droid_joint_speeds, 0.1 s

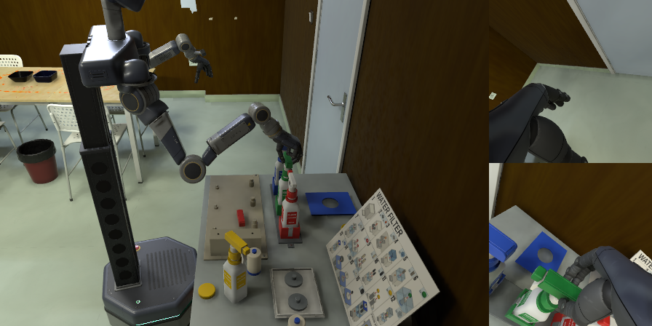R joints 37 41 -36 88 16 -83 15, 589 -304 244, 2 0 -100, 98 -20 2, 20, tips 15 29 124, 23 64 125, 6 64 125, -10 43 56, -22 42 51. L joints 93 65 -70 106 46 -86 38, 411 500 312, 0 0 -100, -79 -62 0, 96, tips 15 12 123, 21 -106 124, 4 -106 125, -13 -107 122, -28 -104 102. Torso joints 667. Base. Camera 104 -1419 986, 23 82 -53, 96 -27 0

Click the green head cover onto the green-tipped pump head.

[-0.01, 0.07, 0.03, 0.05, 0.03, -0.11, 0.01, 0.74, 0.000, -0.020, 0.002, 0.000, 0.015, 0.001, -0.001, 0.014, 0.001, 0.000, 0.000, 0.000, 0.000, 0.000, 0.000, 0.04, -0.01, 0.00, 0.03, 0.01, 0.00, -0.01, 0.00, 0.000, 0.000, 0.000, 0.000, 0.000, 0.000, 0.000, 0.000, 0.000, 0.000, 0.000, 0.000, 0.000, 0.000, 0.000, 0.001, 0.000, 0.000, 0.00]
